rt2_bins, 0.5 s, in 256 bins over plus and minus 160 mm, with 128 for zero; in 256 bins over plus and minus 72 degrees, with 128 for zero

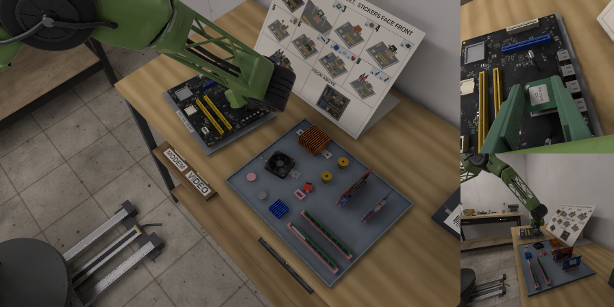R 992 216 55, -25 67 -70, 94 35 0, 36. Base. Camera 896 -484 850, 5 53 -84, 98 -20 -8

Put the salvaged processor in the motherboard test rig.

0 128 128 122 128 128 128 252 128 128 128
